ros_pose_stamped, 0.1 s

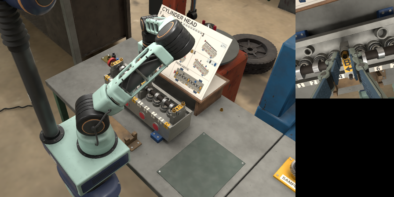R 444 182 218, 1 0 -100, 4 -100 0, 21. Base. Camera -250 -600 1120, 46 53 -71, 75 -66 0
pose: {position: {x: 0.4444, y: 0.1816, z: 0.2178}, orientation: {x: 1.000, y: 0.022, z: 0.003, w: 0.000}}
gripper: {position: 0.0211}
base: {forward: 0.0000, left: 0.0000, turn_left: 0.000}

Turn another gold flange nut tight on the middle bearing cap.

pose: {position: {x: 0.4444, y: 0.1815, z: 0.2168}, orientation: {x: 0.992, y: 0.123, z: 0.003, w: 0.000}}
base: {forward: 0.0000, left: 0.0002, turn_left: 0.000}
